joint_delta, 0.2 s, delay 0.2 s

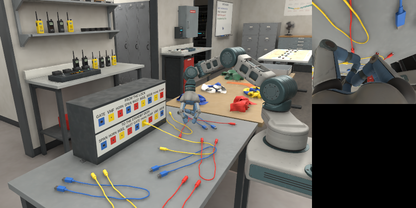R joints 66 -46 57 66 -63 68 -125, 527 -131 75, -23 44 -87, -91 23 36, 34, tips 0 -25 127, -23 0 99, 0 28 158, -29 0 158. Torso joints 583. Base. Camera -8 963 571, 54 -78 -31, -83 -56 -2

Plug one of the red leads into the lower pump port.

R464494517503533438545501t500500500i500500500m500500499r500500500 B500500500
